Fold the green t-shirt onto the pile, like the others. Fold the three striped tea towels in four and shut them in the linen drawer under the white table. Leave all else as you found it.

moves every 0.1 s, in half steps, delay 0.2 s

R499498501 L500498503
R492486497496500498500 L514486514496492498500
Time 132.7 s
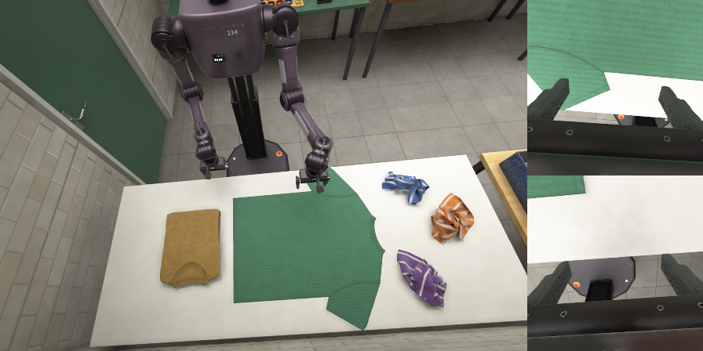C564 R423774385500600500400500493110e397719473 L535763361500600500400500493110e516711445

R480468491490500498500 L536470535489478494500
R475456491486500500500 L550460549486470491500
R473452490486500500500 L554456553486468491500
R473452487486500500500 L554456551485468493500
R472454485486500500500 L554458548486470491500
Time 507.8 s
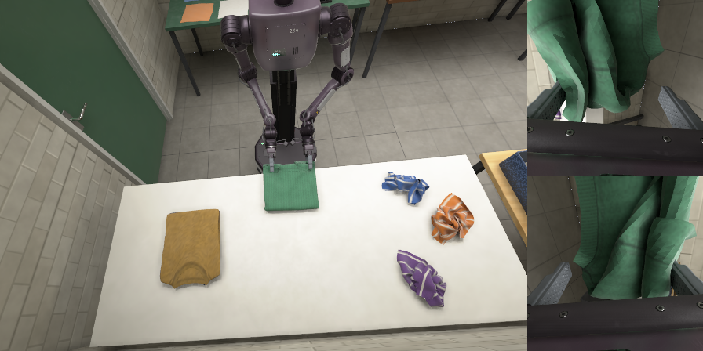C564 R489815407502544410501410456110e461741526 L541814409502545411499589545110e587741511

R499502501e495524513 L500498500e514524506
Re495528515 Le517526506
Re495530515 Le518530505
Re494532517 Le517532506
Re495534515 Le517534506
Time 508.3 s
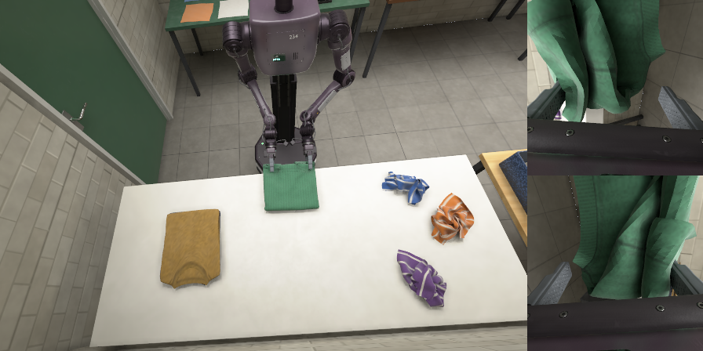C564 R489815407502544410501410456110e459747529 L541814409502545411499589545110e590747513

Re495536515 Le517534506
Re495536515 Le515534505
Re497536514 Le514534503
Re498534513 Le514534503
Re498534513 Le511534503
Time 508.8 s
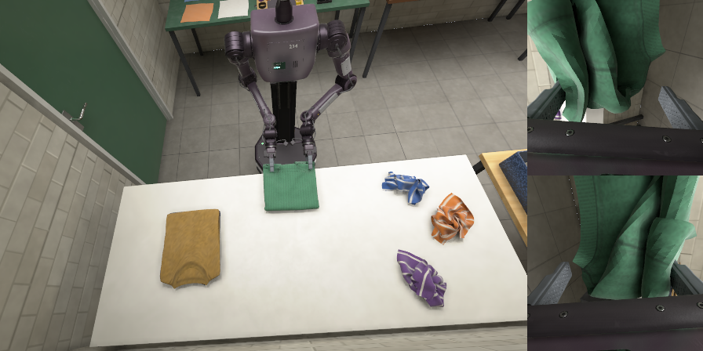C564 R489815408502544410501410456110e458757534 L541814409502545411499589545110e595757514

Re498534510 Le511534503
Re498534510 Le510534502
Re500532508 Le510532502
Re501528507 Le507528502
Re500524506 Le504524502
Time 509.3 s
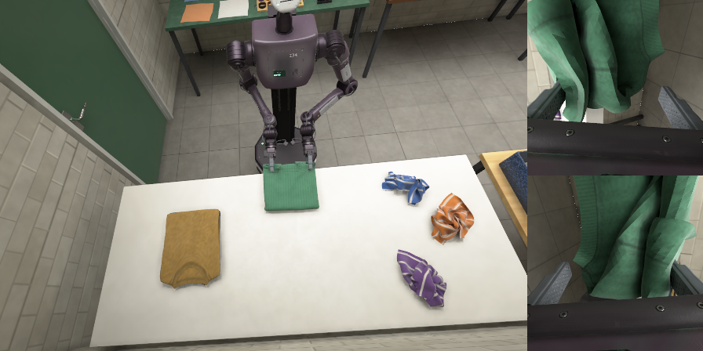C564 R489815408502544410501410456110e457766537 L541814409502545411499589545110e598766515

R497504503e501520504 Le504520502
Re500514503 L499502501
R499504501
hold
hold
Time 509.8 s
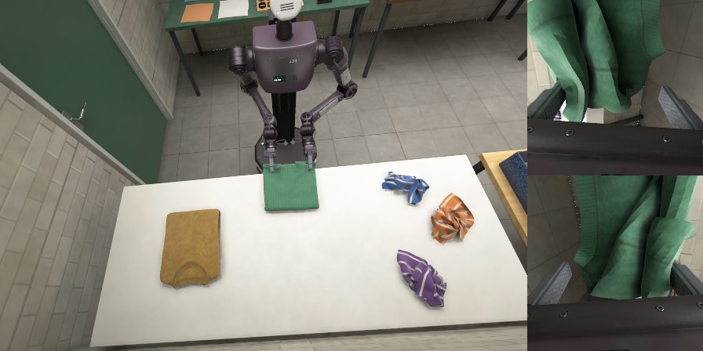C564 R489815408502544410501410456110e457772538 L541814409502545411499589545110e600773515

hold
R499504499492500500500 L500500497490500501500
R499504493480500500500 L500500492479500501500
R499502490477498500500 L499500490475500499500
R497502491477498500500 L499500490476500498500
R499502493477500500500 L500500492477500500500
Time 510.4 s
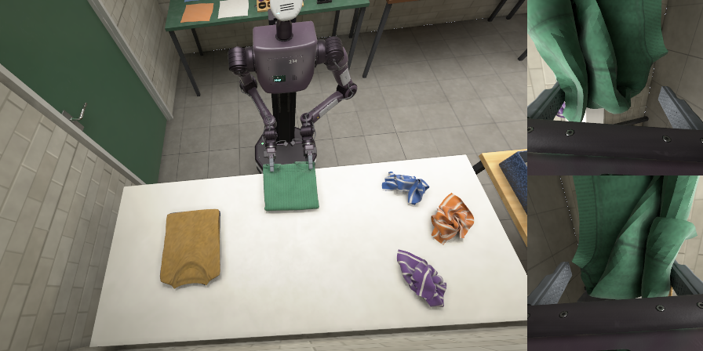C564 R489815407502539408501408461110e456773538 L541814408502540408499592540110e599773515

R499500493477500500500 L499498493476500501500
R500500492477500500500 L499498493475500499500
R499500490475500499500 L499500493475500499500
R499496490475500499500 L500498489475500499500
R499494490475500499500 L500496489475500499500
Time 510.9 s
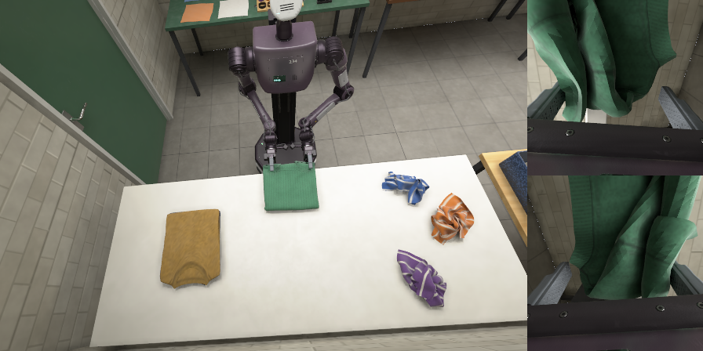C564 R489815404503516401501401484110e455774535 L541814405502515401499599515110e594775514

R500496489475500499500 L500494489475498499500
R500494489475500499500 L500494489475500499500
R500494489475500499500 L500494489475500499500
R500494489475500499500 L500494489475500499500
R500494489475500499500 L499494490475500499500
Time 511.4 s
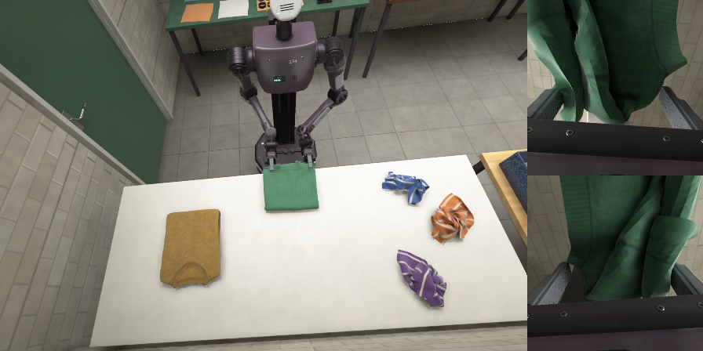C564 R489814401503491400500400509110e457777527 L541813402502490400500600490110e586778510

R500496492477500500492 L500494492477500500492
R500494500490500498500 L500494500490500498500
R500492508506500500500 L500492508506500500500
R500492514511500500500 L500492514511500500500
R500492514511500500500 L500492514511500500492
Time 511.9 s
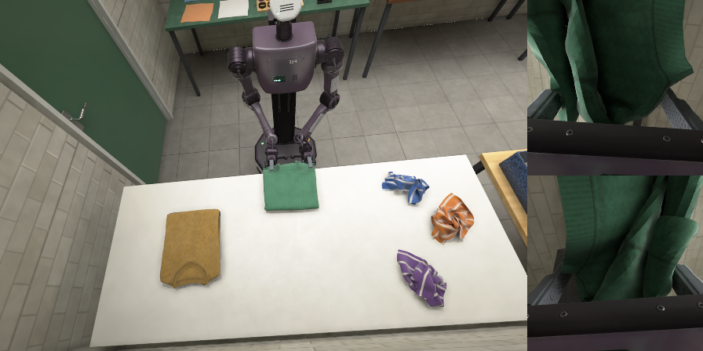C564 R489813398502472404499404528110e461779519 L541812399502471404500596471110e575780506

R498492510511500500492 L500492511511500500500
R498492510511500500500 L498492510513500499492e534496509
R500492511514500500492 L500492511514500500500e534496506
R500490511514500500500 L500490511514500500492
R500488511514500500492 L500488511514500500500
